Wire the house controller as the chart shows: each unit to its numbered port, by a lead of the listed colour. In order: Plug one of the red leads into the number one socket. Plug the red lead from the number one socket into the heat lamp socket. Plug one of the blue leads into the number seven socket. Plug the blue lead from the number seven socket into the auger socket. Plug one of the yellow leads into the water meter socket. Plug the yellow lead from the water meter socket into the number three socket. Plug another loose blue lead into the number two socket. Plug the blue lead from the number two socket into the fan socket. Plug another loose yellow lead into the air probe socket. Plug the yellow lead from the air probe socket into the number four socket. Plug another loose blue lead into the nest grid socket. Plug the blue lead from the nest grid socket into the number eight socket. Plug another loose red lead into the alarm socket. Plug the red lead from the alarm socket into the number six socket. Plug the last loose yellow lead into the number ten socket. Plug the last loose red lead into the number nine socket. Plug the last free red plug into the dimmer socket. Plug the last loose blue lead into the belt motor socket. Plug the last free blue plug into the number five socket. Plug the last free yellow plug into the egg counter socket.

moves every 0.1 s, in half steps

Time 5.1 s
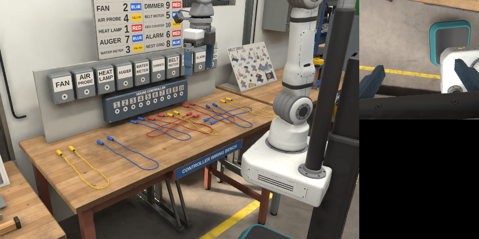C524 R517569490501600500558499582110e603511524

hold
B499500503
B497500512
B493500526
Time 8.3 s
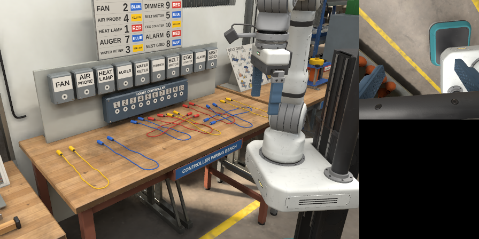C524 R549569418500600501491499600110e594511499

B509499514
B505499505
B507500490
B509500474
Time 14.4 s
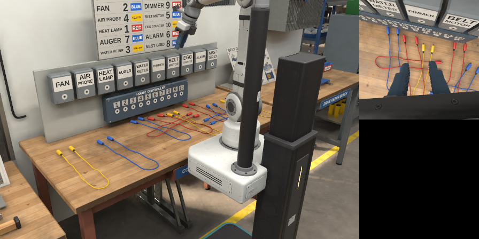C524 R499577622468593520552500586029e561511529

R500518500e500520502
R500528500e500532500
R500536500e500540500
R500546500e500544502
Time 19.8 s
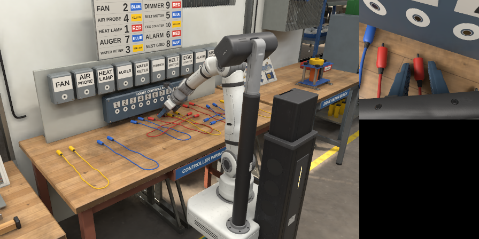C524 R475669633441577526541501591023e550576549

hold
R500502502
hold
hold
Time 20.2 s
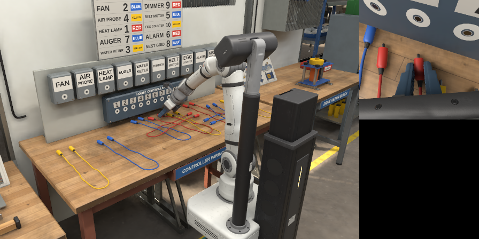C524 R475669633441577525540501591014e550576549

hold
hold
hold
R516486493
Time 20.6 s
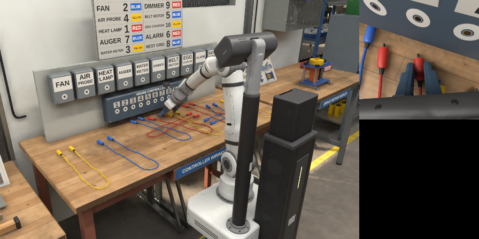C524 R475669633441577525540501591014e550576549

R531468484
R536444466
R523440451500502500500
R491448438502510498500
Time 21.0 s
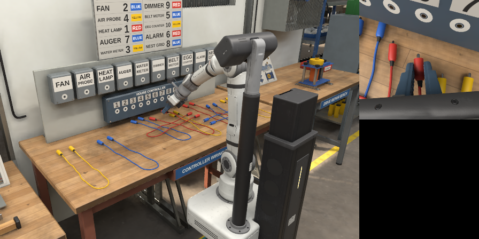C524 R480660627441577526541501591014e556574539

R458464434500520500500
R432478432500524500500
R420484432500522502500
R414488433500520502500
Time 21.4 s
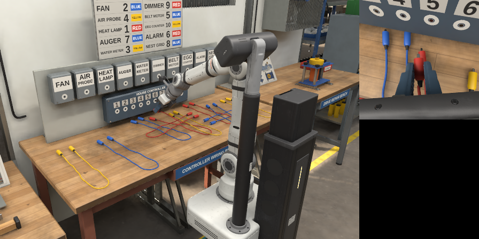C524 R469654614447577535554499584014e560573531

R414490433498520502500
R414490433498520502500
R414490433498522500500
R416492437498524500500
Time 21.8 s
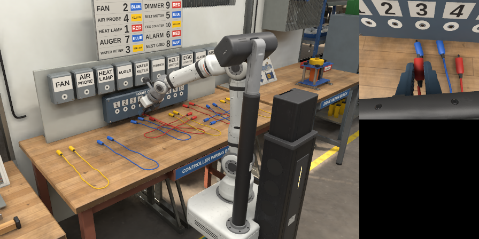C524 R452652600452577542565499576014e556573532

R421492442500524502500
R429492454500518502500
R436494469500512502500
R449496491
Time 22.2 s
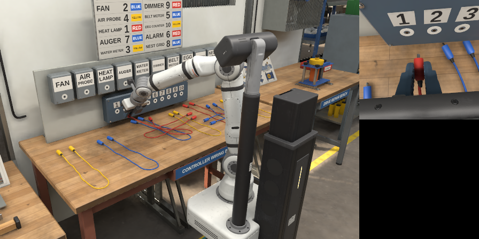C524 R438651591458577548575499567014e545575534

R462498506
R480498509
hold
R500498502500500500500
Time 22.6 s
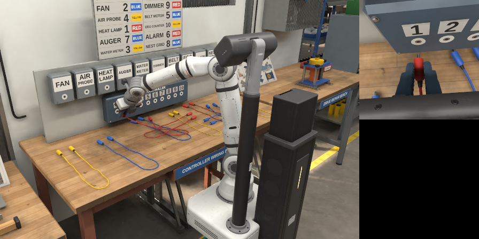C524 R432651592458577549575500566014e541576536

hold
hold
hold
hold
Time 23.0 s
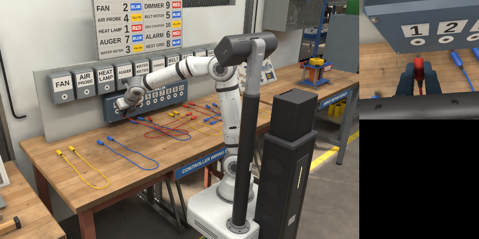C524 R432651592458577549575499566014e541576536

hold
R498498502
R496496506
R496494508
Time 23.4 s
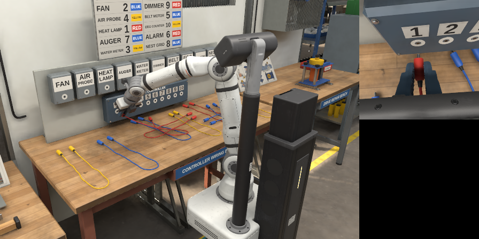C524 R432650592458577549575499566014e540576536

R496492508
R494492508
R493496510
R493500510
